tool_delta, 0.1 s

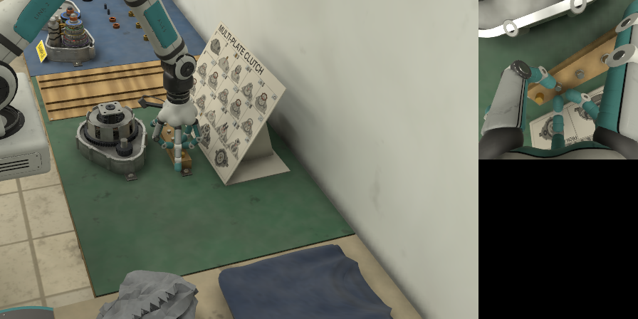R -109 1022 1481, 0 100 0, 92 0 38, 23, tips 0 -20 133, 111 -36 131, 11 16 133, -12 16 132, -113 -36 129. Base. Camera 1859, 3 58 81, 100 -6 0

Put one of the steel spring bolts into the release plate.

R500500507500500500496t500501500i502499498m500499500r501499500l500499500 B500500500
